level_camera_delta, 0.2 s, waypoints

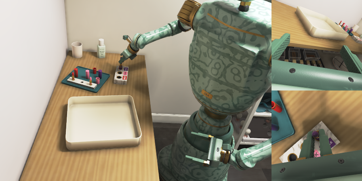R -16 815 1409, -47 84 29, 52 0 85, 12. L 305 805 729, -94 7 33, 32 -19 93, 110. Camera 904, 5 59 80, 100 -9 0

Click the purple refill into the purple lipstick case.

R500512500500500500497 L500500500
